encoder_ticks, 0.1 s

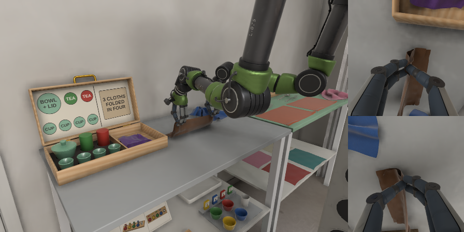R joints -16 4 95 -13 -61 -161, 543 -112 931, 0 -1 -100, -100 2 0, 0, tips 0 -8 144, 12 3 146, -12 4 146. L joints -16 5 94 -13 -61 -160, 552 105 932, 0 0 -100, 100 2 0, 0, tips 0 8 145, 12 -5 147, -12 -3 147. Torso joints 768. Base. Camera -192 709 1290, 75 -58 -32, -61 -79 -1
1866,2091,3133,1904,1353,217,0,0,-8,144,12,3,146,-12,4,146,1862,2106,3116,1904,1359,223,0,0,8,145,12,-5,147,-12,-3,147,768,0,0,2048

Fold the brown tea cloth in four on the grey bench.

1859,2062,3133,1896,1380,233,0,0,12,133,12,-12,138,-12,-13,137,1856,2082,3112,1896,1385,238,0,0,-16,132,12,13,137,-12,17,136,768,0,0,2048
